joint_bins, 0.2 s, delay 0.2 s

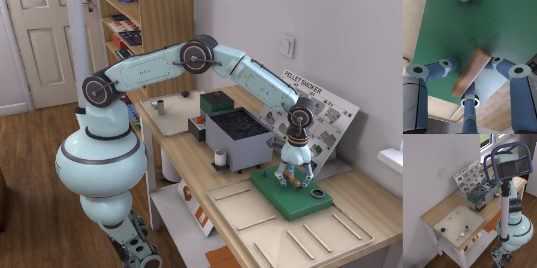R joints 44 58 60 4 59 -45, 474 -458 62, 1 0 -100, 100 -1 1, 41, tips 0 -29 146, 25 14 147, -25 14 147. Torso joints 321. Base. Camera -185 -1200 786, 36 79 -50, 91 -41 -1

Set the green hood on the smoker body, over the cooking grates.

128 128 128 128 128 128 53 128 130 128 127 127 128 129 127 128 128 128 128 128
